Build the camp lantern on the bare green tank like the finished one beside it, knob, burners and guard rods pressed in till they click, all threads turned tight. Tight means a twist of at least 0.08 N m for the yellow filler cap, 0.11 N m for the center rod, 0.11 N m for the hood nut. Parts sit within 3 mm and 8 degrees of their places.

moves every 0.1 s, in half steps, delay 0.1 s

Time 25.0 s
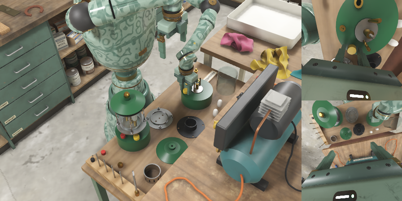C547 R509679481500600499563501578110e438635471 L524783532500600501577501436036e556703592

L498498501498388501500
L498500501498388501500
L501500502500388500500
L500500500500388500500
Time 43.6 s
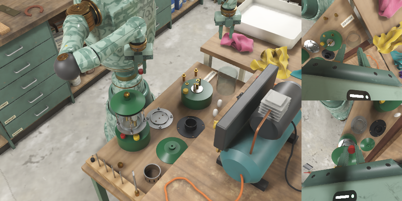C547 R478721502499600499600501502021e422673457 L572728564500600501600500502036e569656634

R594538587502494499500
R592544586
R590550582500496497500
R587554582500496497500
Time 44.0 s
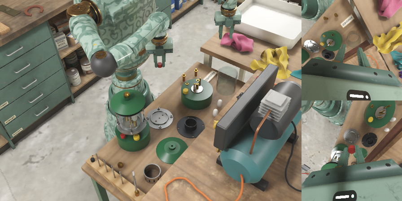C547 R497729519499600499600501505021e451678465 L572728564500600500600500502036e569656634

R586560580502494499500e590544570
R585566579e580550575
R577578572502496496500
R565590563502496496500
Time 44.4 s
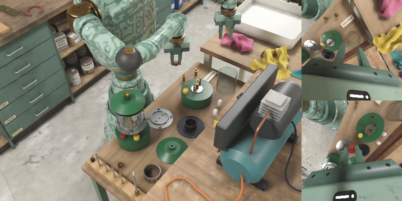C547 R515741535498600500600502508021e470686479 L572728564500600500600500502036e569656634

R549606548
R534614532
R519608518e502568539
R507592510e493560528
